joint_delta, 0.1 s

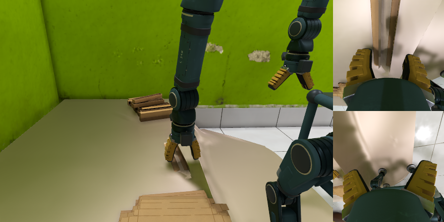R joints -28 102 -21 79 18 10 13, 463 36 220, 0 0 -100, 0 -100 0, 87. L joints 53 110 -6 44 -28 13 -20, 351 421 31, 1 -2 -100, 7 -100 3, 60. Torso joints 13. Camera -209 516 410, 93 -7 -37, -7 -100 2

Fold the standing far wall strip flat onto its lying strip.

L470430470621507452533513
